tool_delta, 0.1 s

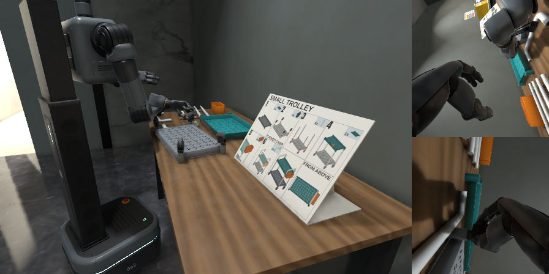R -92 341 1259, 66 52 -55, 71 -17 69, 23, tips 14 29 122, 25 62 125, 6 75 124, -14 43 57. L -313 168 1460, 86 31 40, -49 29 82, 61, tips 17 -8 123, 27 -85 125, 6 -86 125, -13 -40 66. Base. Camera 413, 0 35 94, 100 0 0

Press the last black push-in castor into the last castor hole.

R495500499501500499485t506533485i498480492m500484495r500500500 L500500502500500500501t500500500i500501500m500500500r500500500 B500500500
